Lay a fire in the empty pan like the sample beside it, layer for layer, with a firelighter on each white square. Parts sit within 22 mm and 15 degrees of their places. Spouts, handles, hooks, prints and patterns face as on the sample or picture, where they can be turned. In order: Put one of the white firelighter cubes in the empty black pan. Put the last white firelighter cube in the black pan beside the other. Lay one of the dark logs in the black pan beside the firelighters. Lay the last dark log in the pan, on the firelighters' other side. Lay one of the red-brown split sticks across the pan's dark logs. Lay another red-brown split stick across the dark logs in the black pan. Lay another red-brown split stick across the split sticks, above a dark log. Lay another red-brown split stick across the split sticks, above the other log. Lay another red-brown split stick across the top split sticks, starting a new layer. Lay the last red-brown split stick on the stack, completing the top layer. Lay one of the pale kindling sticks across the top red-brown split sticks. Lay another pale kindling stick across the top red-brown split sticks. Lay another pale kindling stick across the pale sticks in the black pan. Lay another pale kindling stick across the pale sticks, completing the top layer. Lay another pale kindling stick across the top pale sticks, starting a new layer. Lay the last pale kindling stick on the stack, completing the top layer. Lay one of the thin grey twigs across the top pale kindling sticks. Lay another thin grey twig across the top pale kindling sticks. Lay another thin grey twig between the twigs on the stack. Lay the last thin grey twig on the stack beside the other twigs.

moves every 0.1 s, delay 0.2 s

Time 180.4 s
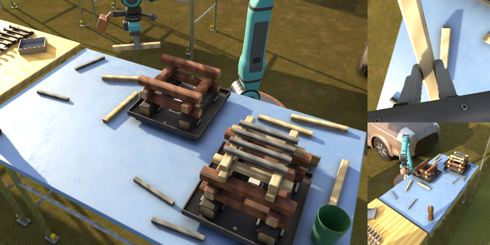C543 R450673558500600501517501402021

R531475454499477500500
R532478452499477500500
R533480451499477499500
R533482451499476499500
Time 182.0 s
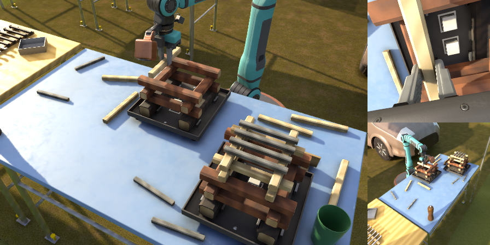C543 R484662507500600500588500453021

hold
R501506501
R501512501
R501514501
R500511500
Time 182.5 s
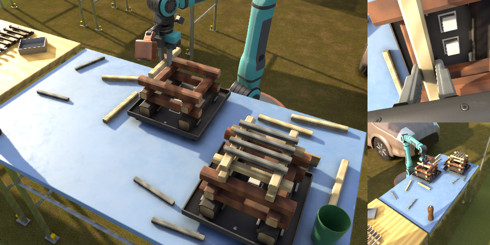C543 R484662507500600500588500453021

R501507500
R501504500500500500515
R501502501
hold
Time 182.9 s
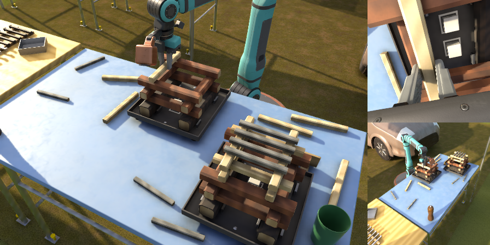C543 R483667507500600500588500453021

hold
hold
hold
R501488501
R500477500
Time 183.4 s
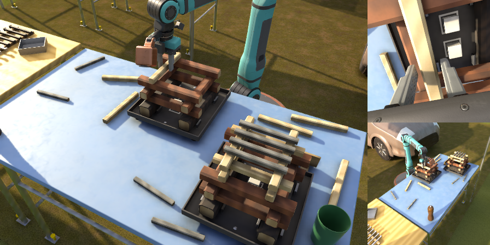C543 R483668507500600500588500453036

R496467500
R488465499
R470473497
R452486494500501500500
